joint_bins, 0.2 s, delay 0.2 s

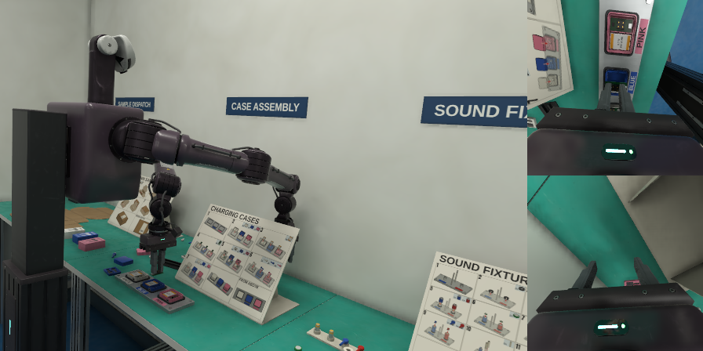R joints 80 35 -96 54 -76 0 50, 592 -314 96, -1 0 -100, -85 52 1, 68. L joints 83 -13 -113 106 -71 -13 118, 217 -93 80, 0 0 -100, -100 0 0, 13. Torso joints 783. Base. Camera -441 -1076 550, 76 64 -12, 65 -75 8

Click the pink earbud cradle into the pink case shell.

126 102 121 109 134 132 137 158 127 127 126 126 129 127 127 26 131 128 128 128
